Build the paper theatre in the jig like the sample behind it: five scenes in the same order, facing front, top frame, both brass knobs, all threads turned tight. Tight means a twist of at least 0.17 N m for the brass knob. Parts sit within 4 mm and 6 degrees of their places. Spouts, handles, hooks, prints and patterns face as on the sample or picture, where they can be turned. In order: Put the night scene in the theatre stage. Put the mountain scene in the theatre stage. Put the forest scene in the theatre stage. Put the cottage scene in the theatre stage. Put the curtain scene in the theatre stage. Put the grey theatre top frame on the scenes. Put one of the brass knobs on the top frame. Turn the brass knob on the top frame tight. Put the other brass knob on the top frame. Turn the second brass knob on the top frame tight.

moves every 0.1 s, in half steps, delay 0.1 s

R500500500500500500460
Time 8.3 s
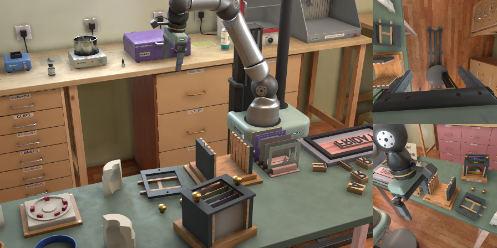C526 R486647682485599505458489590110e543611752

R504504494502500500460
R510512482504500502460
R519526464506502504460
R533538445508502506460
R544546433510502510474
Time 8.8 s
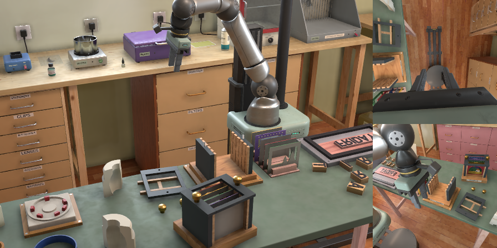C526 R489651676483598509459485590030e542611749

R554550429512502514500
R562552428512502516500
R568552430510502518500e501506444
R572550434509502520500
R576548438505500520500
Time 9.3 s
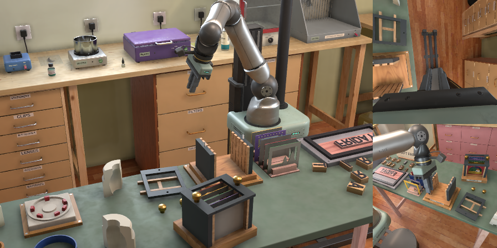C526 R505665656470593520464469588014e542611735

R583546444503500522500
R587544452501500524500
R591542458497498526500e523502453
R593538464493496526500
R597534468489494526500
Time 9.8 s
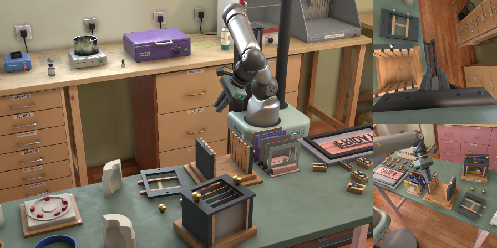C526 R529677642449584521472461588014e548612720

R601530473485494526500
R604528483481494526500e541496469
R606524489477492525500e541496475
R608520497471490521500e548492485
R608518505466488519500e550490495
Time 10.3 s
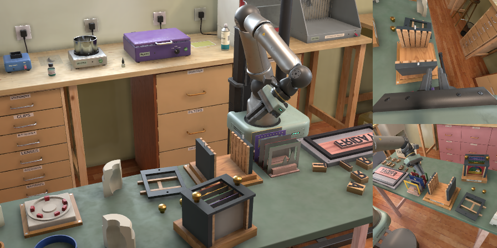C526 R557685637429570503475471592014e559611710

R602516511464486513500e548488501
R592514516464486507500e542486509
R572510518472488503500
R550508513480492499500
R526506509488496498500
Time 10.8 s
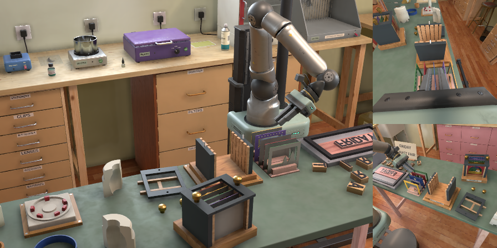C526 R582689640424559474465497594014e571608710

hold
hold
hold
hold
R494516496502500500500
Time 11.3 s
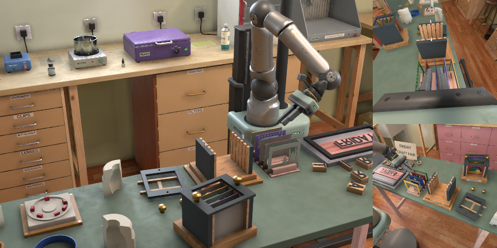C526 R584689641424559471464500593014e573607712

R488534494504500502500
R488550494
R490558496502498500500e483526452
R494552498
R498538500
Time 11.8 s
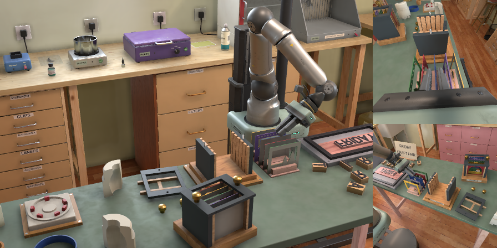C526 R581701640424559472463497593014e570612703

R502518500
R500506500
hold
hold
R500500500500500500496
hold
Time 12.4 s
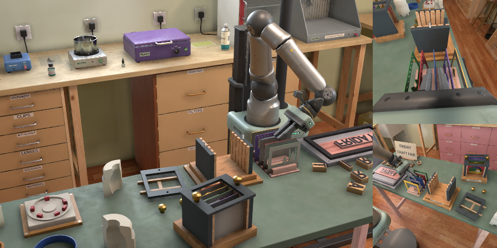C526 R581705640424559472463498593014e569614699

R500500500500500500497
R500500500500500500497
hold
R500500500500500500497
R500498500
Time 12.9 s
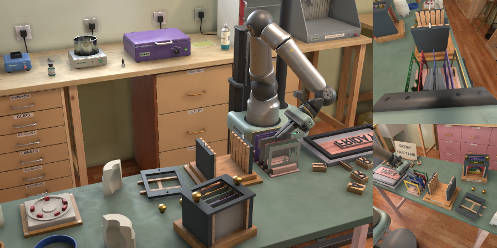C526 R581705640424559472463498593001e569614699

R500484500
R500466500
R498446498
R496428496500502500506e507474554
R494412496e514472566
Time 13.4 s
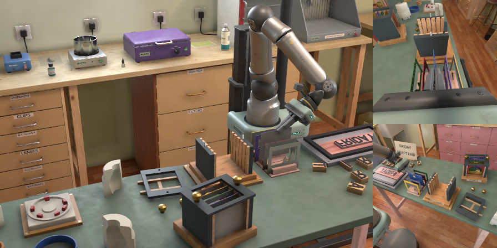C526 R581696640424559472463498593001e571610705

R488406496498500502500e524470575
R484404494e530472577
R478408487
R461422473498500502500
R443444457
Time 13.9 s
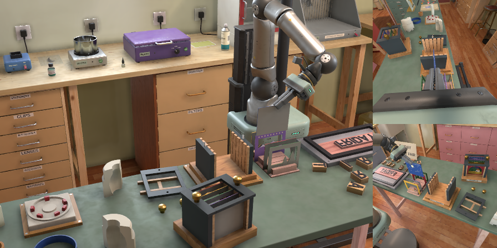C526 R576670637424558471464498593002e577603725

R429468446498500502500
R423488442498500502500e453512467
R422498440e447518459
R420502440498500502500e451520461
R422500440e453522463
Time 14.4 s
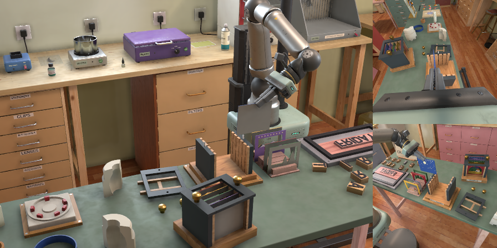C526 R556664622423557471464499593002e569605721

R425500442498498502500e455522463
R435508450e459522467
R447518459498500502500
R469524477
R490526490
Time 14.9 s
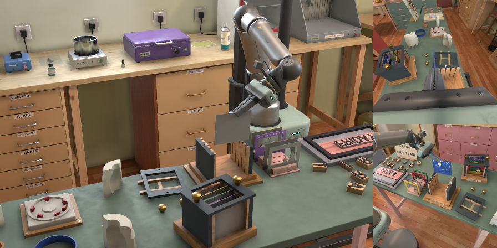C526 R538667609422555470464499593002e558611710

R498516498
hold
hold
hold
R502508502
R504516504500500498500
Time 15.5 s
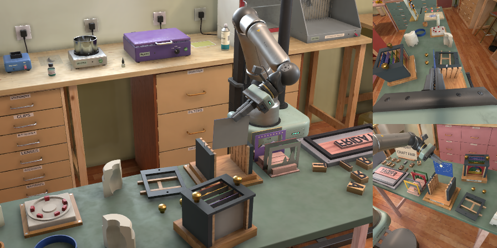C526 R537670608422555470464500593002e556613709

R500516500500500496500
R496512498502500496500
hold
hold
hold
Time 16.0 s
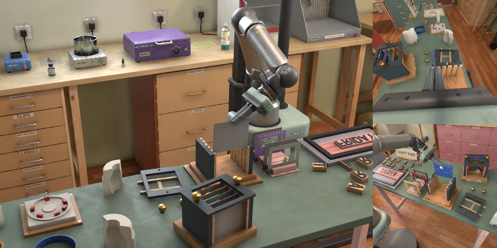C526 R537673608423557470464500593002e556613708

R498514500500500498500
R498532500502500496500
R496560498e479518481
R498584498e475526469
R500590498e477528465
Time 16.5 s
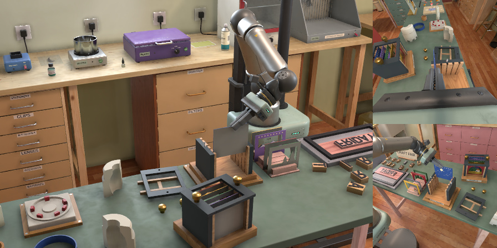C526 R537680608425559471464500593002e553615706

R502582500e481526466
R500558502
R500532500
R502510500
R500504500
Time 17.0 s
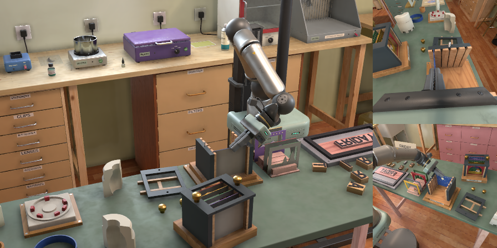C526 R537698608424559471464500593002e549621698

hold
hold
R500500500500500498512
hold
hold
hold
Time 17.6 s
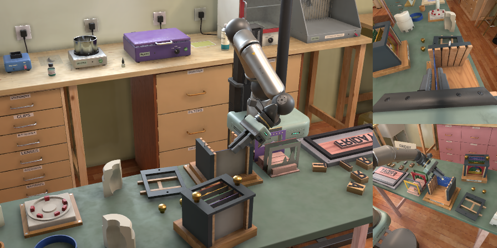C526 R537699608425559471464500593014e549621698

R500492500
R500476500
R504458506502500496500
R512442514506500486500e507474542
R529446529509500478500e505470552
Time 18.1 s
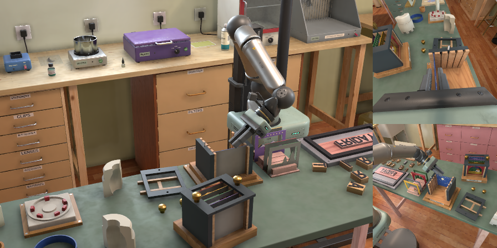C526 R538692609427562471464500593014e551619701

R547470549511500472500e509470554
R560492559511500468500e509472554
R558502561511500468500e505478550
R556506559513500468500
R553506557513500468500
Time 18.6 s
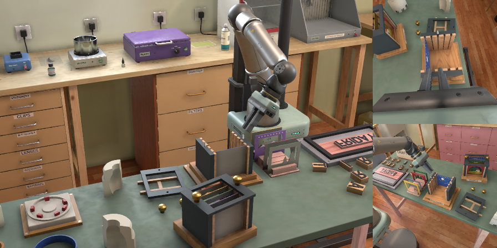C526 R551687623447582478463501593014e553611715

R555506557513500466500
R555506557513500466500e485496536
R555506557513500468500e477502533
R556510559513500468500
R553526557513500466500
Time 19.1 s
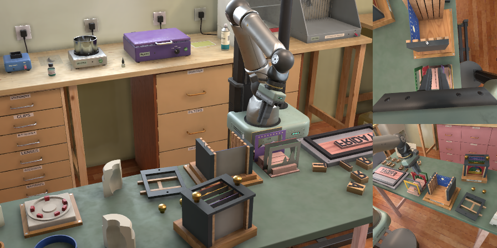C526 R567688638475596488463502593014e551609726

R549550551513500466500
R537564537511500472500
R521564521507500480500
R508554508506500488500
R502540502
